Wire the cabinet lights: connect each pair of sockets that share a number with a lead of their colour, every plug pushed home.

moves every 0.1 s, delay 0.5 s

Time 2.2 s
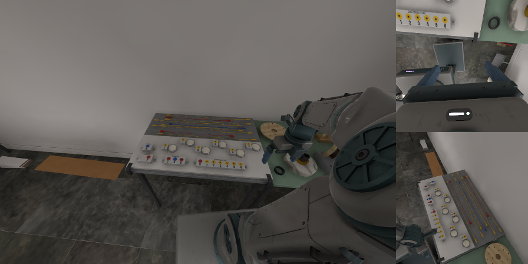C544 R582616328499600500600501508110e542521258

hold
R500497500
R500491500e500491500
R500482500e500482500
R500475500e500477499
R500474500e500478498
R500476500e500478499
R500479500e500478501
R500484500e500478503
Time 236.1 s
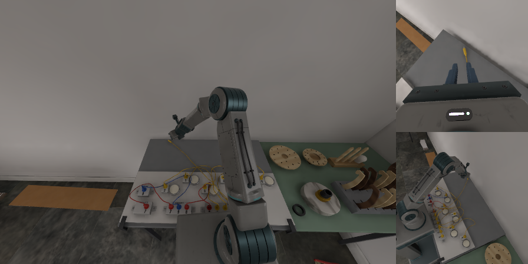C544 R454670414453578542572506569021e525560343

R496512507
hold
R499501499
hold
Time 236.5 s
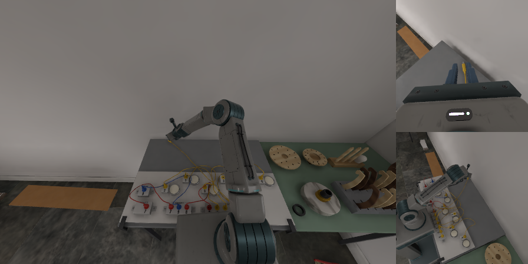C544 R446680423447569549569501573021e529579354

hold
R501505500
R501510499500499500500
R502516499500498500500
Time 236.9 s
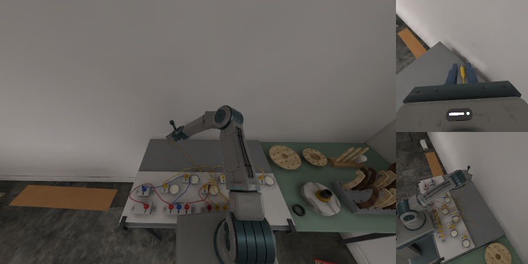C544 R445683425446567550568500573021e531584356

R502520498500497500500
R502520498
R501518499501498500500
R501513499
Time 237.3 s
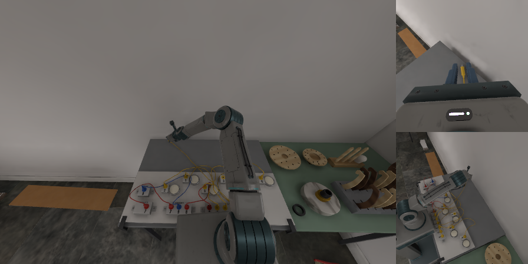C544 R445685425445567550567500574021e531586357

R501510499
R500506500
R500505500
hold
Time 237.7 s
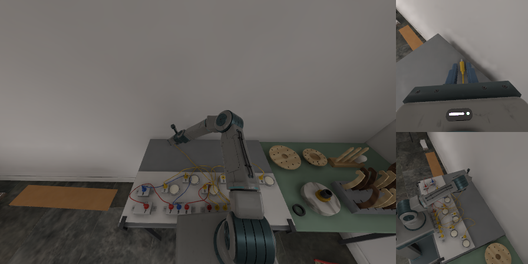C544 R445693424444567548565500576021e534594359

hold
hold
R500501500
R500502500
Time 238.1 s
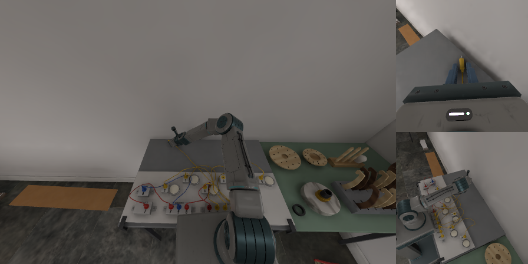C544 R446697424443567548564500576021e535597360

R500502500
hold
hold
R497502502
R494502504
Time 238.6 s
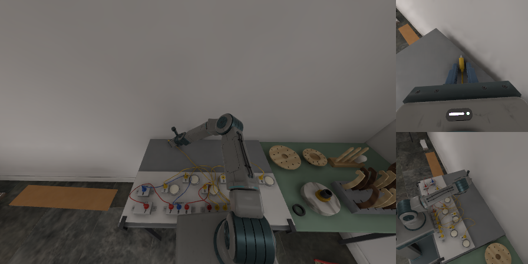C544 R446697424443567548564500576021e535598360

R494502504
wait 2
R499501501500500500480
hold
R500501502
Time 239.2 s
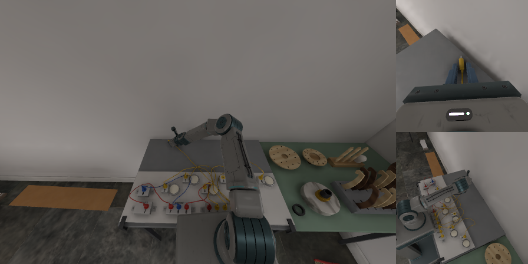C544 R444697425443567548564500577021e533598360

hold
hold
R500496501
R501490500499501500500
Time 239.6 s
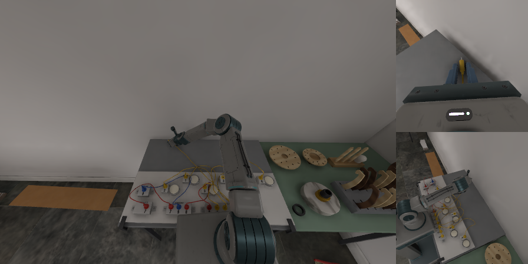C544 R444697425443567548564500577011e533598360

R503478498498501499500
R506468495496502498500
R509461491492503496500
R513458488488505494500
R519458485486506493500
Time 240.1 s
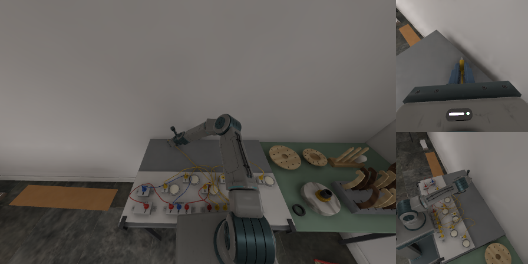C544 R444696425443567548564500577011e532596359

R524460482485507493500
R529466480484508493500
R533471477483508492500e472465464
R536477475483508492500e479473469
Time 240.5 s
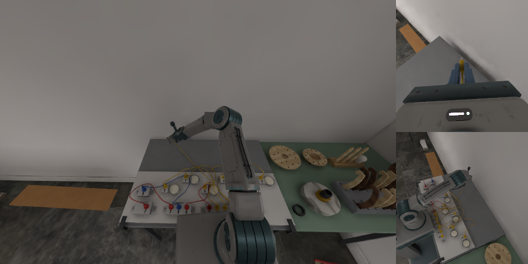C544 R447683423447573544567504574011e524575352

R537481473483507492500e488479475
R539486472483507492500
R540491472483508491500
R540496471483508491500
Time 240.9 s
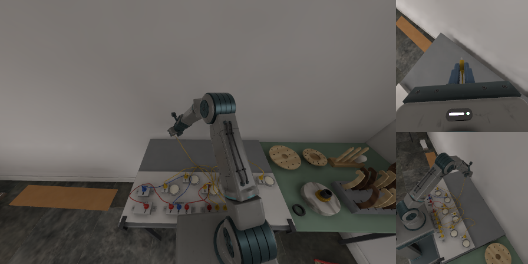C544 R457667416459585532575512565011e512556336

R540499471482507492500
R541502471482507492500
R542503471483508492500
R541503470483508492500
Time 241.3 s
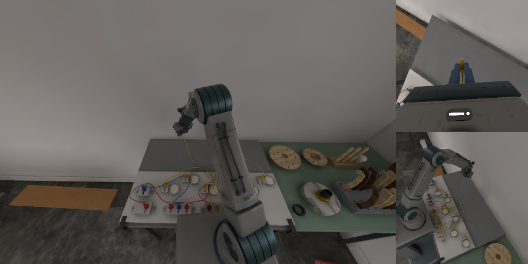C544 R473659405471594515583517553011e509548328

R541504470483507492500
R541505471483507492500
R540506471483507492500
R540507471483508492500
